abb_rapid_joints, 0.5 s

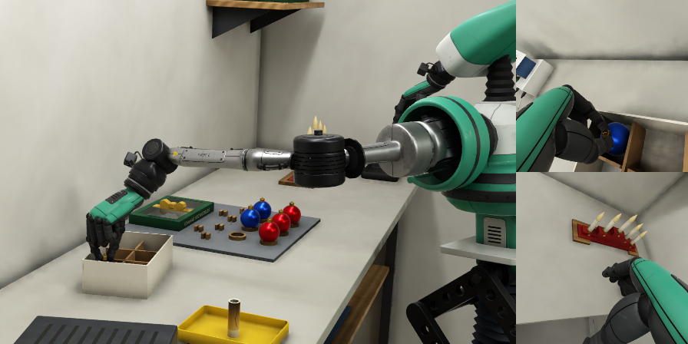R joints -3 124 25 124 95 -55 54, 471 -239 237, 0 0 -100, 100 0 0, 96, tips 15 -12 123, 21 106 124, 4 106 125, -13 107 122, -28 104 102. L joints 70 89 -68 66 55 -67 70, 403 775 73, 0 4 -100, -12 -99 -4, 0, tips 14 -37 125, 16 -58 125, 7 -45 64, -10 -43 57, -22 -42 51. Torso joints 235. Base. Camera -927 1533 609, 74 -64 -23, -65 -76 4
T_ROB_R: MoveAbsJ [-3.1,124.4,25.1,124.2,94.9,-55.0,53.9], vmax, fine, tool0;
T_ROB_R: g_MoveTo 96.0;
T_ROB_R: Set_thumb [15.0,-12.0,123.1];
T_ROB_R: Set_index [21.1,105.6,124.2];
T_ROB_R: Set_middle [4.0,106.3,125.3];
T_ROB_R: Set_ring [-12.5,106.7,121.6];
T_ROB_R: Set_little [-28.1,104.3,102.2];
T_ROB_L: MoveAbsJ [69.6,88.6,-68.0,66.2,55.1,-67.0,69.8], vmax, fine, tool0;
T_ROB_L: g_MoveTo 0.1;
T_ROB_L: Set_thumb [14.3,-36.7,124.7];
T_ROB_L: Set_index [15.8,-58.5,125.1];
T_ROB_L: Set_middle [6.5,-45.0,63.7];
T_ROB_L: Set_ring [-10.0,-42.5,56.8];
T_ROB_L: Set_little [-21.8,-41.9,51.2];
Set_torso [235.4];
Set_base [0.0,0.0,0.0];

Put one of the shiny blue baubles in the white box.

T_ROB_R: Set_thumb [14.9,-12.0,123.1];
T_ROB_L: MoveAbsJ [68.9,88.2,-68.4,65.8,55.2,-66.0,70.4], vmax, fine, tool0;
T_ROB_L: g_MoveTo 0.5;
T_ROB_L: Set_thumb [15.3,-39.7,123.7];
T_ROB_L: Set_index [16.8,-55.5,124.1];
T_ROB_L: Set_middle [6.5,-45.0,63.6];
T_ROB_L: Set_ring [-10.0,-42.6,55.8];
T_ROB_L: Set_little [-21.5,-42.0,51.0];
